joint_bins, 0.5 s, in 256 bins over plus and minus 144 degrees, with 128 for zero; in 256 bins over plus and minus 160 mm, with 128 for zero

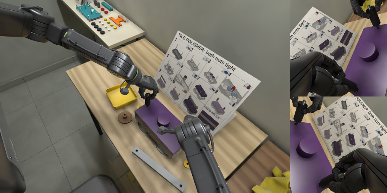R joints 44 38 -79 95 28 -44 41, 502 -97 150, 1 -1 -100, 87 50 0, 16, tips 13 24 104, 20 51 105, 5 53 105, -8 35 47, -18 35 43. L joints 46 41 -82 97 26 -43 44, 497 110 151, 2 2 -100, -87 50 -1, 15, tips 13 -24 104, 20 -50 105, 5 -53 105, -9 -36 47, -18 -35 43. Torso joints 941. Base. Camera 213 -239 724, 38 49 -79, 80 -60 0

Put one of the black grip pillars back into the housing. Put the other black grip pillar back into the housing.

127 127 128 126 127 129 128 2 128 128 128 128 128 128 128 128 128 128 128 128 128 128 128 127 127 128 126 127 129 128 0 128 129 128 127 128 128 128 129 128 128 128 128 128 128 128 128 128 128 128
